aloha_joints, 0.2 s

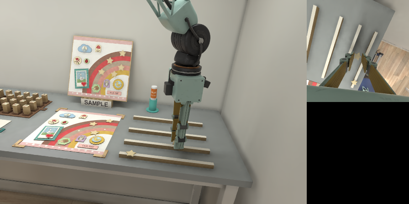R joints 63 46 91 -1 41 15, 420 -764 72, 0 -2 -100, -98 -22 0, 33. Torso joints 121. Camera -198 -687 464, 92 3 -39, 6 -99 8
[1.096, 0.805, 1.594, -0.011, 0.720, 0.263, 0.19, 0.121]

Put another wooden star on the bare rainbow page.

[1.050, 0.778, 1.661, 0.005, 0.705, 0.236, 0.16, 0.121]
